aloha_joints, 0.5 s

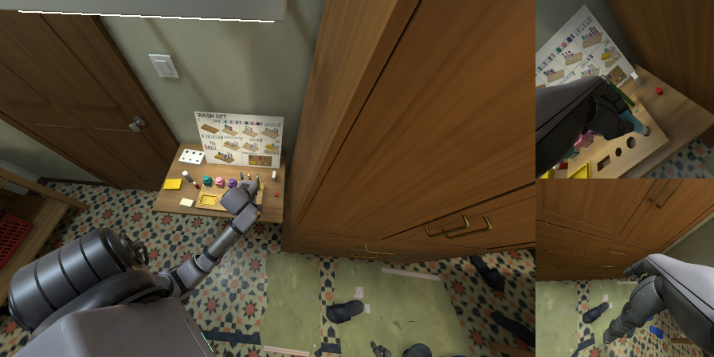R joints -41 21 129 5 -50 17, 270 -331 84, 0 0 -100, 100 0 0, 96, tips 15 -12 123, 26 105 124, 5 106 125, -16 106 122, -40 102 103. L joints -13 1 121 -18 -75 32, 390 323 129, 2 -2 -100, -85 -53 -1, 7, tips 15 -33 125, 21 -56 126, 5 -55 125, -12 -43 56, -28 -40 51. Torso joints 539. Base. Head 45 60. Camera 207 47 856, 35 36 -87, 71 -70 0
[-0.227, 0.011, 2.104, -0.315, -1.308, 0.562, 0.08, 0.015, -0.033, 0.125, 0.021, -0.056, 0.126, 0.005, -0.055, 0.125, -0.012, -0.043, 0.056, -0.028, -0.040, 0.051, -0.720, 0.362, 2.247, 0.093, -0.870, 0.295, 1.00, 0.015, -0.012, 0.123, 0.026, 0.105, 0.124, 0.005, 0.106, 0.125, -0.016, 0.106, 0.122, -0.040, 0.102, 0.103, 0.539, 0.000, 0.000, 0.000, 0.790, 1.046]

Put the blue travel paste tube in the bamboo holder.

[-0.213, -0.032, 2.051, -0.399, -1.289, 0.624, 0.00, 0.017, -0.048, 0.120, 0.020, -0.046, 0.122, 0.005, -0.050, 0.123, -0.012, -0.043, 0.056, -0.027, -0.040, 0.051, -0.721, 0.365, 2.247, 0.096, -0.869, 0.298, 1.00, 0.015, -0.012, 0.123, 0.026, 0.105, 0.124, 0.005, 0.106, 0.125, -0.016, 0.106, 0.122, -0.040, 0.102, 0.103, 0.539, 0.000, 0.000, 0.000, 0.790, 1.045]
